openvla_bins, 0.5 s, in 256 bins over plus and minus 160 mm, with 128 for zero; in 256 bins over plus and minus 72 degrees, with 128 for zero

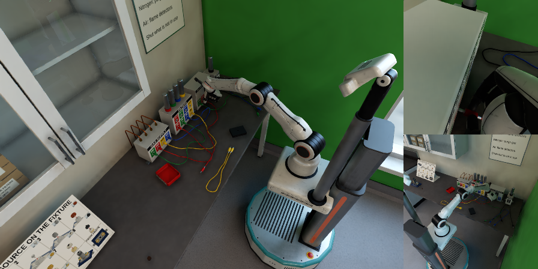R 35 -247 1831, -32 61 72, 59 -46 66, 0, tips 19 54 153, 26 80 157, 9 65 86, -14 62 77, -32 60 70. Base. Camera 2049, -7 -67 -73

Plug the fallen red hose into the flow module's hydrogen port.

122 126 131 128 128 128 0 129 134 124 129 123 125 128 127 131 128 128 130 128 127 130 128 128 128
